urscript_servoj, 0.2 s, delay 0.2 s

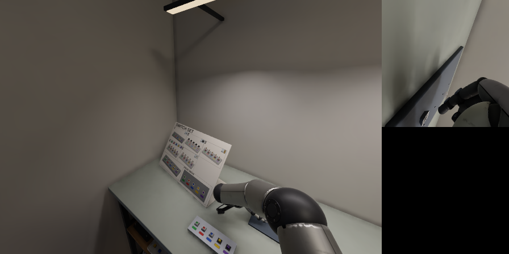R joints 116 3 18 74 -86 -82 67, 552 -254 31, -46 -70 -55, 83 -55 0, 14, tips 12 21 104, 13 59 105, 6 36 63, -8 34 56. Torso joints 710. Base. Camera 144 6 562, 93 7 -36, 7 -100 0
servoj([2.0317, 0.0479, 0.3184, 1.2972, -1.5001, -1.4363, 1.1660])
rq_move(210)
set_thumb([0.012, 0.021, 0.104])
set_index([0.013, 0.059, 0.105])
set_middle([0.006, 0.036, 0.063])
set_ring([-0.008, 0.034, 0.056])
set_torso([0.710])
set_base([0.000, 0.000, 0.0000])

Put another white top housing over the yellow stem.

servoj([2.0242, 0.0521, 0.3104, 1.3090, -1.5063, -1.4253, 1.1833])
rq_move(208)
set_thumb([0.013, 0.020, 0.105])
set_index([0.013, 0.058, 0.106])
set_base([0.000, 0.000, -0.0001])
